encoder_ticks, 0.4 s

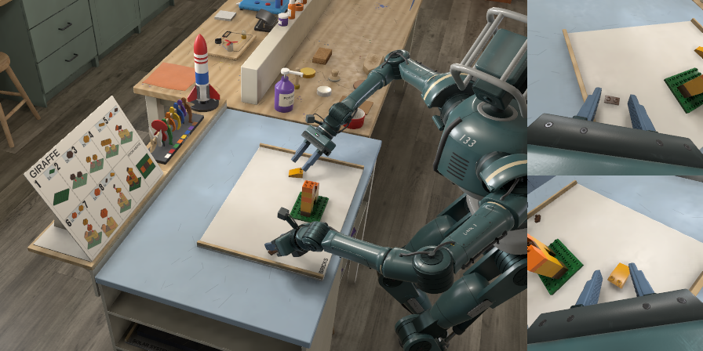R joints 58 79 -79 117 -124 30 25, 489 -287 59, 65 34 -68, 47 -88 0, 48. L joints 77 36 -93 79 -80 32 -24, 610 73 57, 39 -63 -67, -84 -54 1, 48. Torso joints 307. Base. Camera 785 1240 1221, -9 -78 -62, -99 10 2
2708,2941,1151,3384,639,2389,2329,48,2925,2457,993,2951,1139,2417,1771,48,307,0,0,2048

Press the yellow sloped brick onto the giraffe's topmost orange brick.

2707,2897,1154,3456,379,2590,2723,48,2925,2457,993,2950,1139,2417,1771,48,307,0,0,2048
